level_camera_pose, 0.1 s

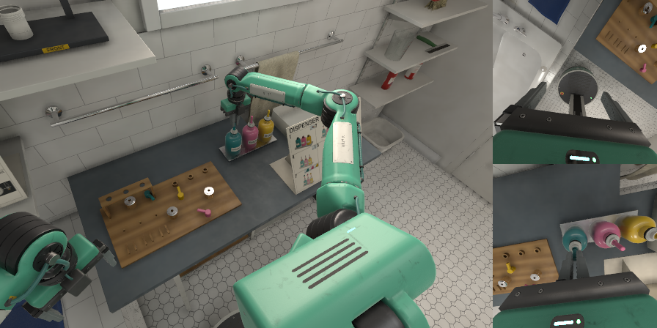R 13 765 837, 0 100 0, 83 0 55, 7. L -269 585 145, 0 100 0, 54 0 84, 110. Base. Camera 957, 6 78 63, 100 -8 0
R503691459500600500583500555007 L433646286500600500554500584110 B500500500

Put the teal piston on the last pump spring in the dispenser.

R503693459500600500583500555000
